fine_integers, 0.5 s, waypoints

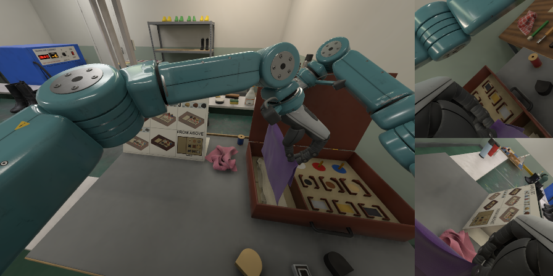R 602 -240 244, 0 0 -100, 17 98 0, 0, tips 16 45 122, 21 57 125, 4 61 124. L 403 -211 245, 1 0 -100, 16 99 0, 0, tips 16 -43 122, 20 -57 125, 4 -57 125. Base. Head 0 37. Camera 161 0 489, 80 0 -60, 0 -100 0
60210,-23977,24438,-2745,-31272,65,0,1590,4485,12191,2116,5745,12484,422,6129,12356,40278,-21085,24508,2455,31245,47,0,1589,-4294,12222,2028,-5721,12492,435,-5710,12488,0,0,0,15,6486

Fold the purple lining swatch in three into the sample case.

60232,-24117,23183,-2755,-31267,55,0,1695,5103,11965,2051,4918,12185,419,6154,12355,40252,-21150,23099,2455,31245,39,0,1613,-5033,11956,2001,-4903,12189,465,-5377,12351,0,1,0,29,6482
